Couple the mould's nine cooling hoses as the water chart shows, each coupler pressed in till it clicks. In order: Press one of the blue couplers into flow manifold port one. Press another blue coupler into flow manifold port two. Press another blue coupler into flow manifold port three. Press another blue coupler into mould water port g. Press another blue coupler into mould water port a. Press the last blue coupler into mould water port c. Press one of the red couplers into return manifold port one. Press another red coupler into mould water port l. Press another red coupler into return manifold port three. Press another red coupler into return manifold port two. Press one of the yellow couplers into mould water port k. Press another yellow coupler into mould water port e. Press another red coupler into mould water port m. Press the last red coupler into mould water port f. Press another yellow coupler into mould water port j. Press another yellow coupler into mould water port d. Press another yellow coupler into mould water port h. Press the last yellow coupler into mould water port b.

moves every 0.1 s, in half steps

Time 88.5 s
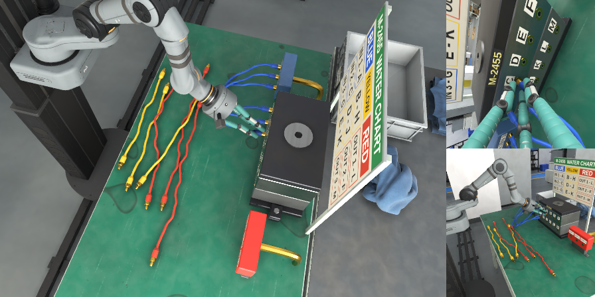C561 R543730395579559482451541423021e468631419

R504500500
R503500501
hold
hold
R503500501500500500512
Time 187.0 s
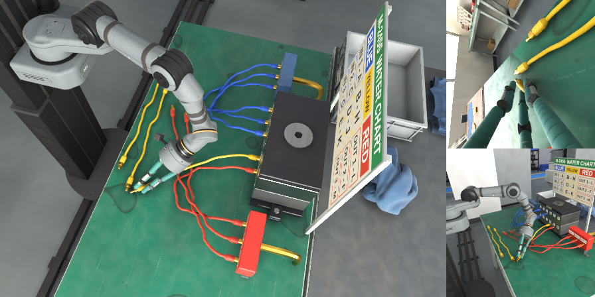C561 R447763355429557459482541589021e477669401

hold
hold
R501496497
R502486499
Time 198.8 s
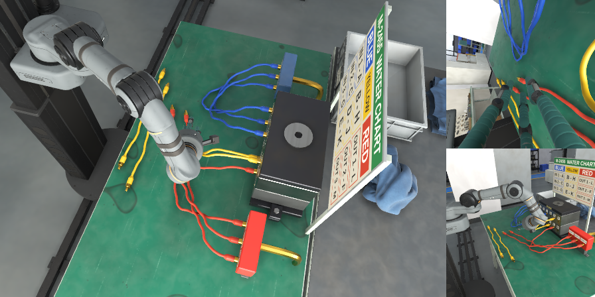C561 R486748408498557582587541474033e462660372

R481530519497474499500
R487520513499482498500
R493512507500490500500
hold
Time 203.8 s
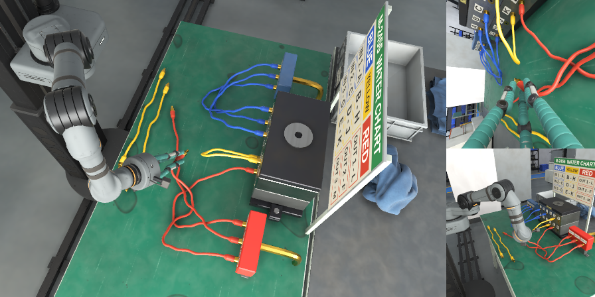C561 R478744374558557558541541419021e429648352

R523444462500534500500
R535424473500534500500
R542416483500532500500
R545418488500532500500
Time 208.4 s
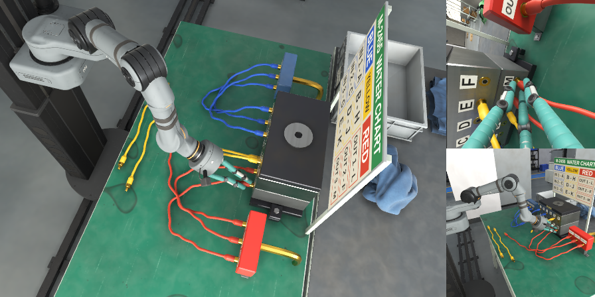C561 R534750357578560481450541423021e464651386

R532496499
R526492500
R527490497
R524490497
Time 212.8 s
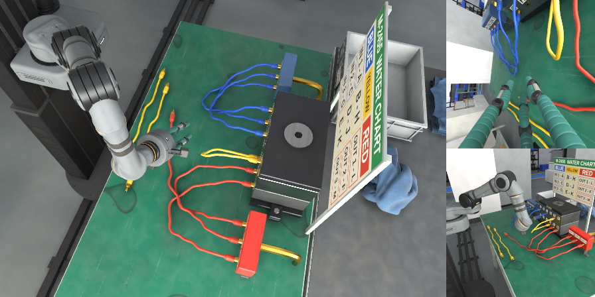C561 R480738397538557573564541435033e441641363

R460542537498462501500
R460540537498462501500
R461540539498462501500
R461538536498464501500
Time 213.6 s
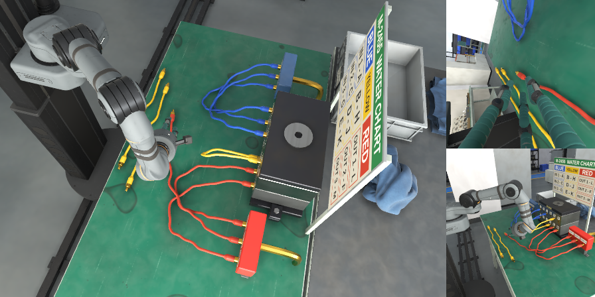C561 R466753410502557582586541470033e452655365

R496504505
hold
hold
hold
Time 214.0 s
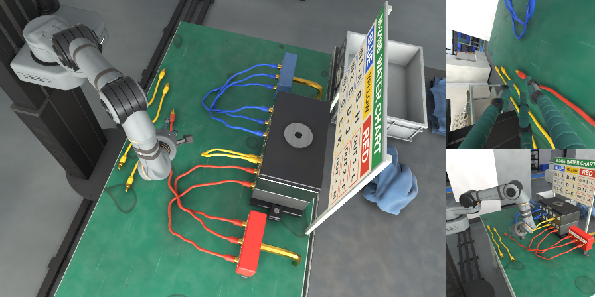C561 R466753410500557582586542471033e453656365

R501500509
R500504519
R500510533499500498500
R500514545
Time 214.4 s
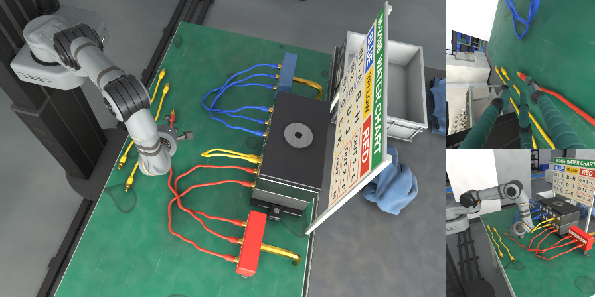C561 R466755416501557582586541471033e455656367

R501518551
R501522551
R501526539
R500526526
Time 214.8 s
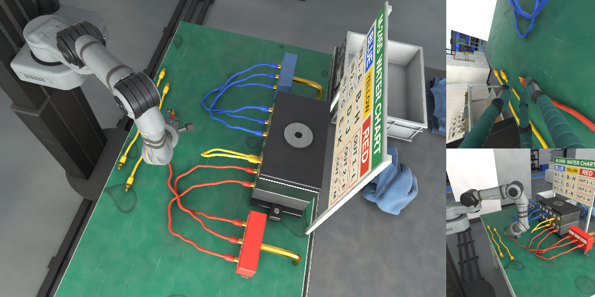C561 R466760425501557582586541471033e459659371

R500524514500498500500
R500522507
R501516502498500501500
R502510499
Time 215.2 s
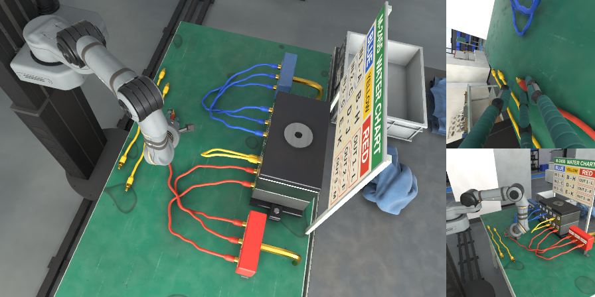C561 R466763427500557582587541472033e461662371

R502510499498502501490
R502510499498502501490
R502510499498500501490
R502508499498500501480
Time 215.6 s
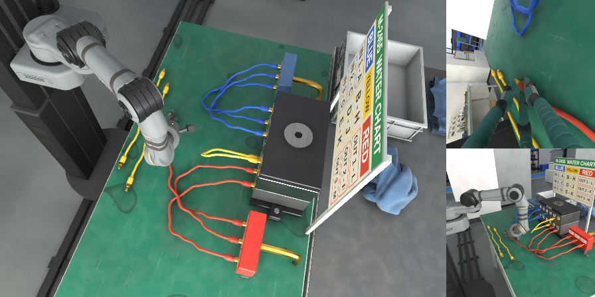C561 R466763426500557582587541472022e461663371

hold
hold
hold
hold
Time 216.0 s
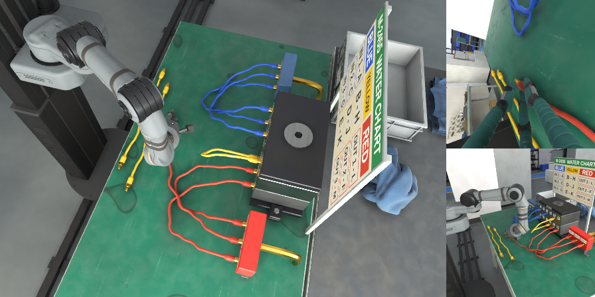C561 R466763426500557582587541471021e461663371

hold
hold
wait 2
R498496501
R500486500
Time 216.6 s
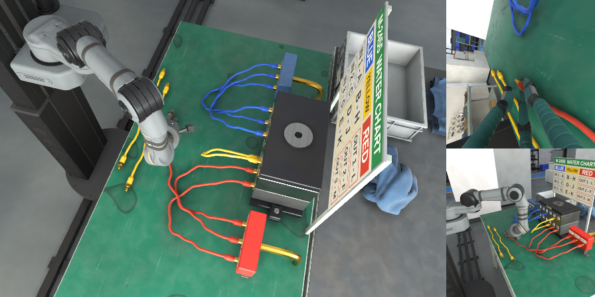C561 R466763426500557582587541471021e461663371

R500466493500504500500
R501448483500508500500
R504440465500516500500
R507440451502522499500
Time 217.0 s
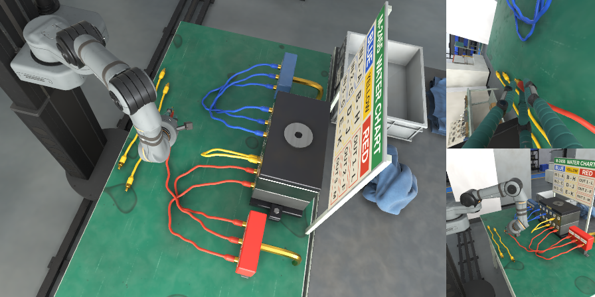C561 R466754423505558581584541465021e456652370

R510452437503530501500
R511466427503534501500
R512474422502536499500
R511478420502536499500
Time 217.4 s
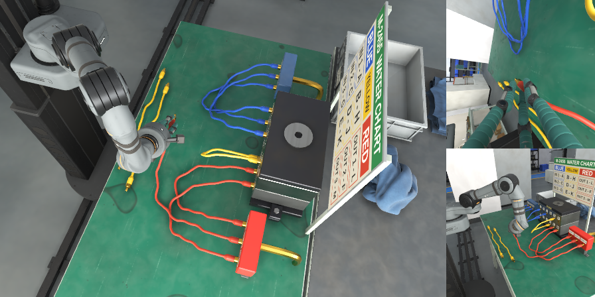C561 R469745408525558578574541446021e444645362

R511480420502538499500
R511480420500538500500
R511480420500538500500
R513480419500538500500
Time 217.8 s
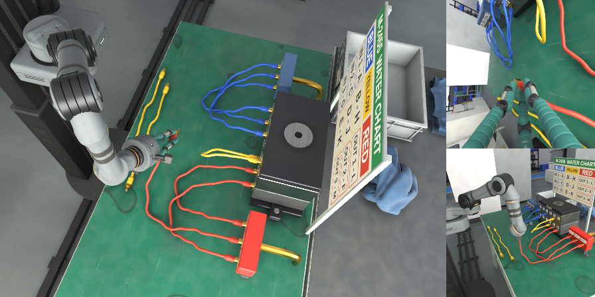C561 R471741391545557568556541428021e431642356

R514480420499538498500
R514476425499538498500
R522466434500538500500
R534456448500538500500
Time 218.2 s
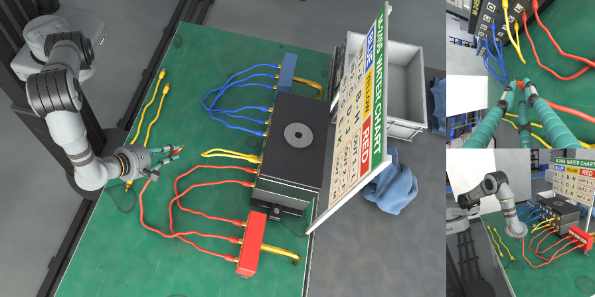C561 R475735374563558552533541415021e423637355

R545446467500536500500
R554438478500536500500
R558444483499538498500
R561458485501538497500
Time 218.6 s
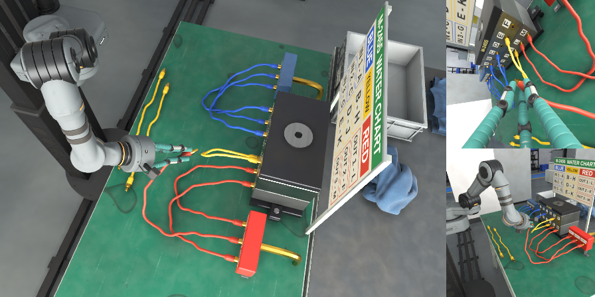C561 R486723368575558533508541409021e424626365

R561478485502538499500
R561492485502536499500
R560498486499536498500
R560500486498538501500
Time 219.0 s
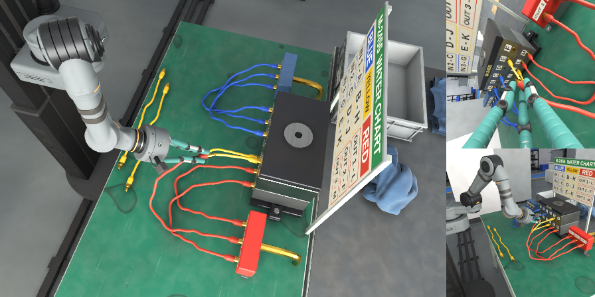C561 R499720365581557512484541410021e432622375

R561502488498538501500
R561506488500536500500
R558516487500534500500
R555522487498530501500
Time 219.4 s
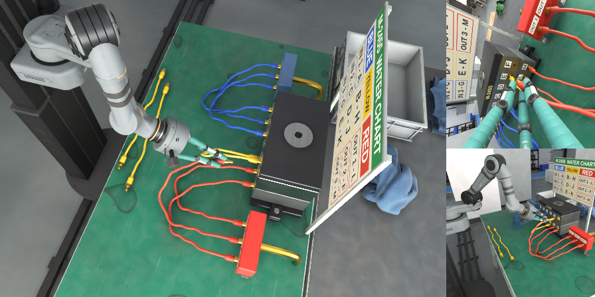C561 R512721362581557490461542418021e443623385

R552528489498520501500
R550530490499512498500
R543530490
R537524491
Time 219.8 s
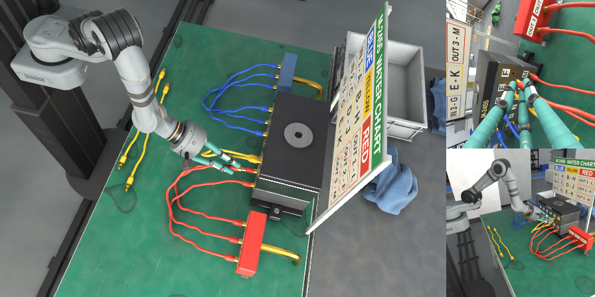C561 R523728360580557481452542423021e452630389

R526516493498500501500
R517510497
R507504500
hold
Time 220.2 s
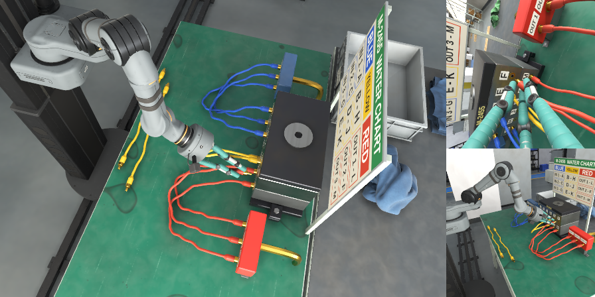C561 R527730359580557481452541422021e455633389

hold
hold
R506500499
R511500495
R516500495
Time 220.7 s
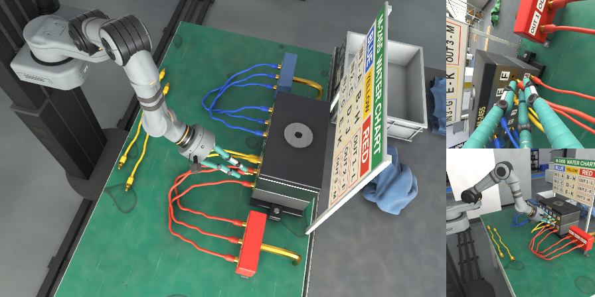C561 R528730358580557481452541422021e456633389

R518500496501502502500
R517500497
R512500497
R511498495
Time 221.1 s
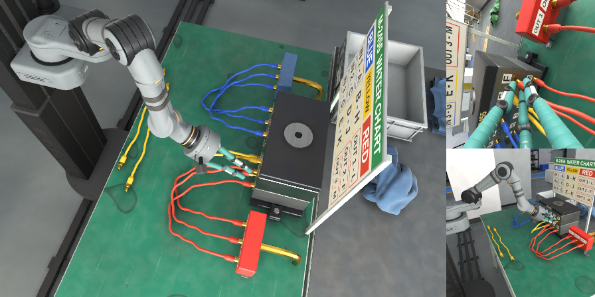C561 R531730358579558481451541423021e457634390

R511498495
R511498498
R509498499
hold
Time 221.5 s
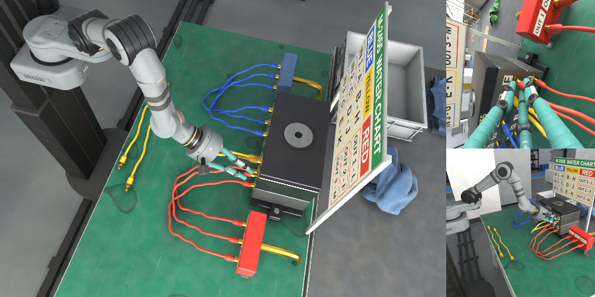C561 R533730357579559480450541423021e458634390

hold
R512498497
R518498496
R524496497498498497500
R524496497
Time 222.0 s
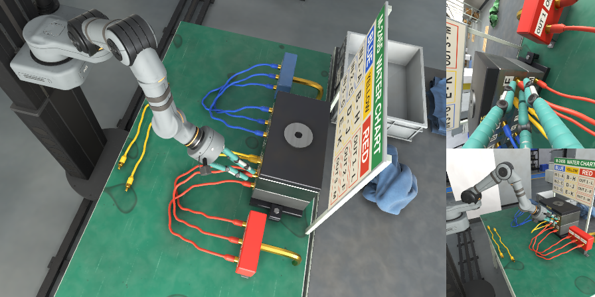C561 R534730357578559481451541423021e459634390

R528496496
R533496496
R531494497
R525490498
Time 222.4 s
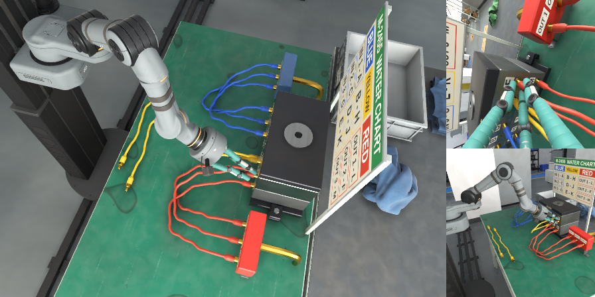C561 R535731357578560481450540423021e459634390

hold
R524488497
R518490498
R511492498
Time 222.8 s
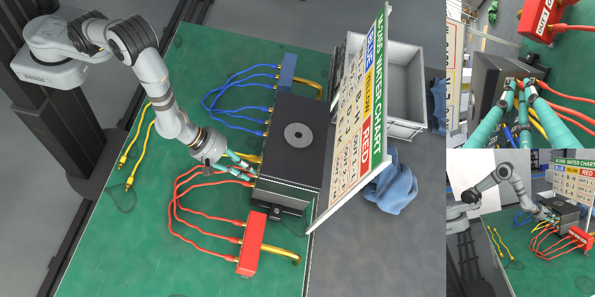C561 R535731357578560481450540423021e459634390

R503494501
R497496502
R495496503
hold
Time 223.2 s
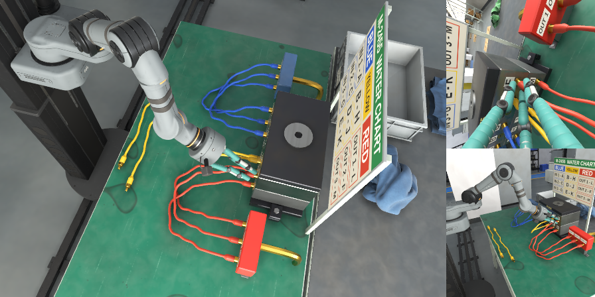C561 R535731357579558480451541423021e459635390

hold
R495496503500498500515
hold
R496498500
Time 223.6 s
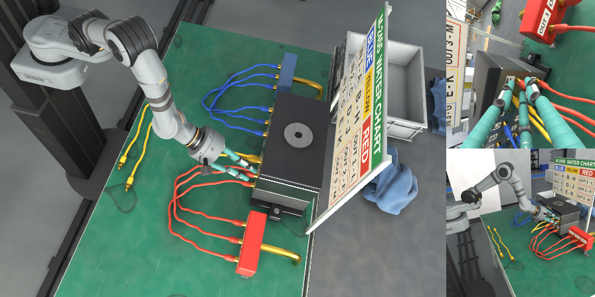C561 R534730357579558481452541422029e459634390

hold
hold
hold
R497496502
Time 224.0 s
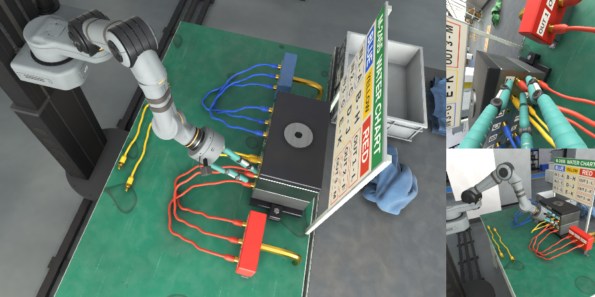C561 R534730357579558481452541422036e458635389

R494492501
R486484504
R474474507
R460466508500502500500
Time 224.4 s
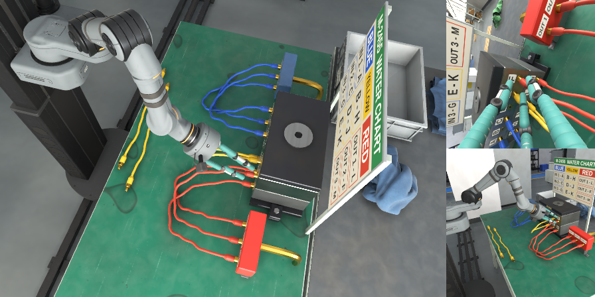C561 R530726358579558481452541422036e456631390

R448462511502504499500
R440468514502510499497
R435478517500518500500
R435488520500526500500
